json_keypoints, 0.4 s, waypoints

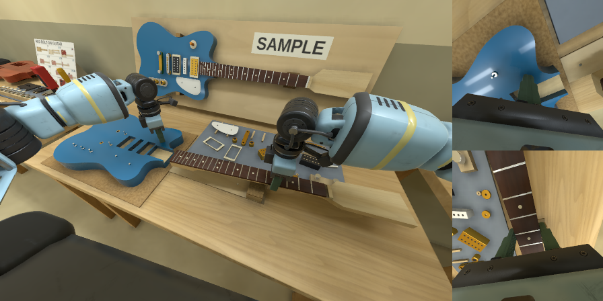R 484 -51 923, -1 -1 -100, -100 3 1, 46. L 575 392 905, -1 0 -100, -75 -67 0, 0. Base. Head 15 45. Camera 197 22 1302, 68 18 -71, 26 -97 0
{"right": {"points": [484.7, -50.5, 1043.5, 517.1, -52.4, 923.3, 450.8, -50.6, 923.7]}, "left": {"points": [575.9, 391.9, 1025.2, 567.8, 385.8, 905.2, 582.8, 399.1, 905.2]}, "base": [0.0, 0.0, 0.000], "head": [0.264, 0.785]}

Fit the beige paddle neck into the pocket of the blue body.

{"right": {"points": [479.0, -20.2, 1027.8, 506.1, -23.4, 907.6, 450.0, -18.1, 908.0]}, "left": {"points": [575.5, 392.1, 1012.1, 567.5, 385.8, 892.1, 582.4, 399.3, 892.1]}, "base": [0.3, 0.0, 0.000], "head": [0.266, 0.773]}
